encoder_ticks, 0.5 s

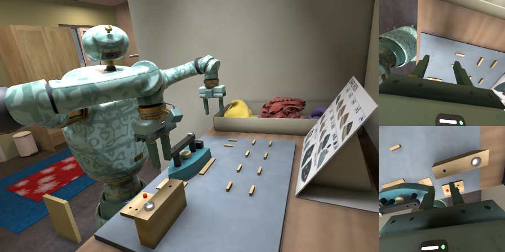R joints 123 52 -101 110 -112 110 25, 488 -246 969, 0 1 -100, -7 -100 -1, 36. L joints 119 59 -97 122 137 -111 8, 439 251 952, -1 0 -100, 100 -1 -1, 60. Torso joints 224. Base. Camera 824 -659 1226, -48 82 -31, 88 46 -13
3449,2643,897,3296,771,3297,2328,36,3407,2718,939,3436,3605,784,2143,60,224,0,0,2048

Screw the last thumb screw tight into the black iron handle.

3477,2747,805,3213,750,3269,1772,36,3407,2717,939,3435,3605,784,2143,60,224,0,0,2048
